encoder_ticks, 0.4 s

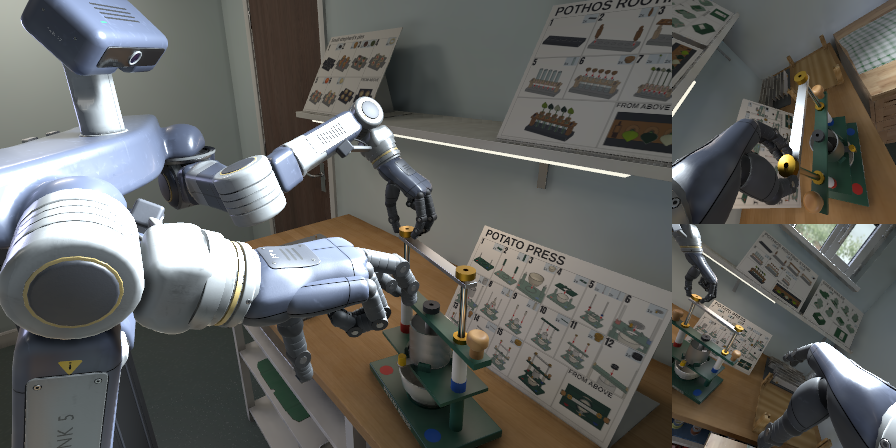R joints 79 62 -20 112 94 -100 -5, 381 -350 439, 36 24 -90, 84 34 43, 96, tips 15 -12 123, 24 105 124, 7 106 126, -10 40 66, -21 39 60. L joints -52 99 75 92 -63 -98 -75, 528 86 353, -1 0 -100, -76 65 1, 27, tips 15 -26 124, 24 -68 125, 6 -68 125, -10 -42 56, -22 -42 51. Torso joints 709. Base. Camera 358 -678 675, 3 93 -37, 100 -6 -6
2951,2753,1815,3319,3119,908,1992,96,15,-12,123,24,105,124,7,106,126,-10,40,66,-21,39,60,1456,3173,2904,3090,1333,938,1191,27,15,-26,124,24,-68,125,6,-68,125,-10,-42,56,-22,-42,51,709,0,0,2048

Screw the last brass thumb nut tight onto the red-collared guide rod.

2951,2753,1815,3320,3119,908,1993,96,15,-12,123,24,105,124,7,107,126,-10,40,65,-21,39,59,1304,3058,2783,3136,1151,1129,1840,29,15,-26,124,24,-69,125,7,-69,125,-10,-41,62,-21,-40,56,709,0,0,2048
